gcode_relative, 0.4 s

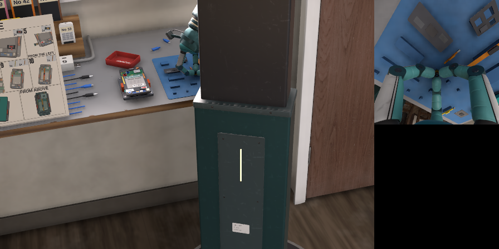R 300 240 7, 0 0 -100, 69 -72 0, 11, tips 0 -13 137, 12 7 137, -12 7 137. Base. Camera -1395 -237 979, 80 24 -55, 26 -96 -5

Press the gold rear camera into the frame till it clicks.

G91 G1 X0.0 Y0.0 Z5.8 A0.0 B0.0 C0.0 S0.0
M100 (thumb) 0.0 1.0 -0.8
M100 (index) -1.0 -1.0 -0.7
M100 (middle) 1.1 -1.1 -0.7
